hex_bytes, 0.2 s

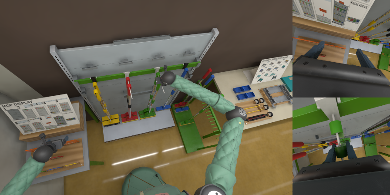R 197 984 595, -10 90 42, 97 0 24, 30. L -499 1065 147, -12 86 49, 97 0 24, 102. Base. Camera 1355, 8 91 41, 100 -9 0

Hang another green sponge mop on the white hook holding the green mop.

7FF7FE806800800800C4680080080080080080011A800800800
